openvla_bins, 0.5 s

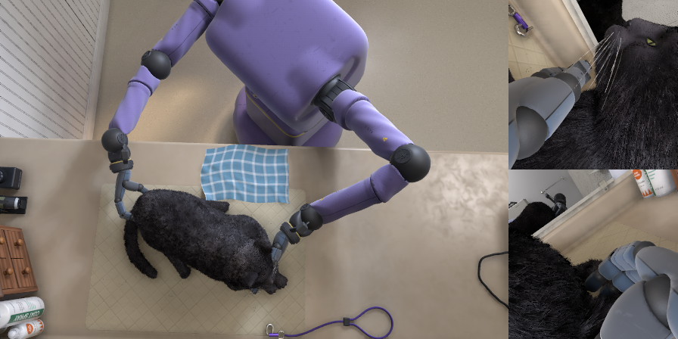R -314 106 1147, 76 62 18, -62 78 -10, 56, tips 14 4 105, 26 75 107, 7 75 107. L -17 228 1064, -98 1 -20, 2 -99 -14, 28, tips 51 -88 63, 26 -132 82, 7 -132 82. Camera 1199, 0 -23 -97

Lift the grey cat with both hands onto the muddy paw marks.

140 133 128 127 128 128 133 128 132 128 128 125 128 128 126 128 117 124 130 128 128 128 83 128 128 128 128 128 128 128 129 129
